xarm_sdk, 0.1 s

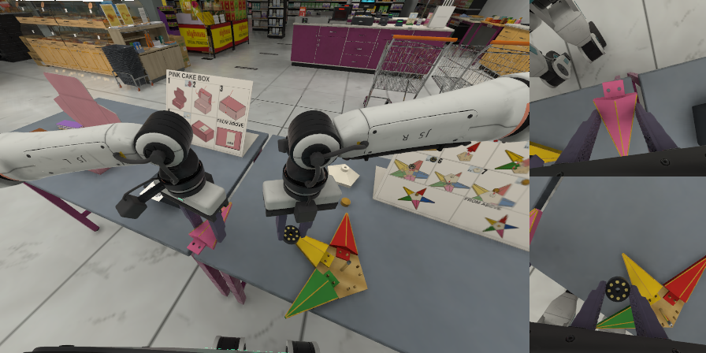R 351 -51 102, 0 0 -100, 18 -98 0, 42. L 352 149 97, 0 0 -100, 42 91 0, 62. Base. Camera 151 4 495, 70 3 -72, 4 -100 0
right.set_servo_cartesian([350.8, -50.7, 102.0, 180.0, 0.1, 10.1])
right.set_gripper_position(279)
left.set_servo_cartesian([352.0, 148.6, 97.2, -179.9, 0.1, 155.1])
left.set_gripper_position(410)
base.move(0.0, 0.0, 0.0)

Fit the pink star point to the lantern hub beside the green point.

right.set_servo_cartesian([350.6, -51.7, 102.0, 180.0, 0.1, 10.1])
right.set_gripper_position(185)
left.set_servo_cartesian([352.2, 148.3, 97.2, -179.9, 0.1, 155.1])
left.set_gripper_position(377)
base.move(4.8, 0.0, -4.7)
